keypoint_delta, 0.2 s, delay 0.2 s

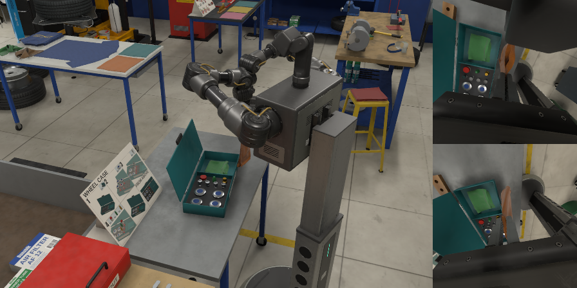R 129 1018 1797, -3 98 -17, 98 0 -20, 9. L 113 1017 1713, 4 98 17, 98 0 -20, 3. Base. Camera 2168, -1 54 84, 100 2 0

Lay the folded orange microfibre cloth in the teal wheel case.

R503541500505500499496500501 L503541500495501500504501498 B500500500
